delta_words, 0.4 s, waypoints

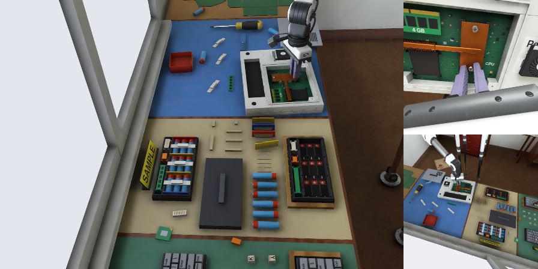R 252 875 1186, -1 100 0, -31 0 95, 13. Base. Camera 1679, -5 69 72, 100 8 0

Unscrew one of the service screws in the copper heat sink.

R right 0 cw 58 B500500500
